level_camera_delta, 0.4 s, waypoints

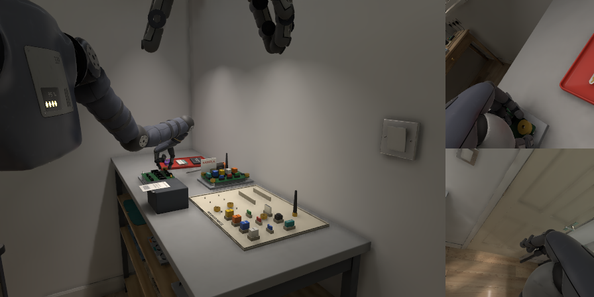R -9 -39 304, 0 100 0, 100 0 6, 96, tips 15 -12 123, 21 106 124, 4 106 125, -13 107 122, -28 104 102. L -261 368 1306, 0 100 0, 100 0 -8, 15, tips 15 -26 124, 15 -68 126, 7 -43 74, -9 -40 66, -22 -39 59. Base. Camera 414, 0 21 98, 100 0 0

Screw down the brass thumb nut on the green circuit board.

R499500500 L499503499500495500498t500498500i500503500m500500500r500500500l500500500 B500500500
